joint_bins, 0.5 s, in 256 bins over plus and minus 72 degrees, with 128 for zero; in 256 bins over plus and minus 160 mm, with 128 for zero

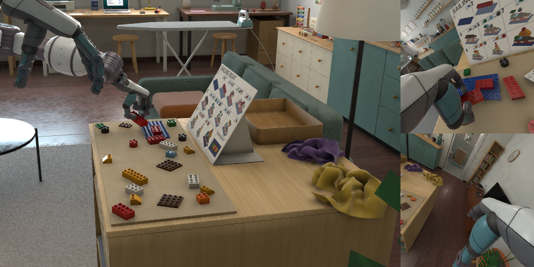R joints 108 66 -47 113 -102 100 -141, 632 -366 485, -1 0 -100, 100 0 -1, 119, tips 21 -14 152, 30 130 154, 6 130 155. L joints 51 82 -40 103 45 -68 73, 640 652 72, -2 1 -100, -71 -71 0, 13, tips 24 -34 134, 26 -79 136, 9 -55 86. Torso joints 491. Base. Camera 909 -1314 736, -1 94 -35, 100 2 2

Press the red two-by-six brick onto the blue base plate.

128 128 128 128 128 128 128 255 128 128 128 128 128 128 128 128 128 132 123 129 101 162 157 53 0 128 125 127 128 130 127 128 128 126 128 128 128 128
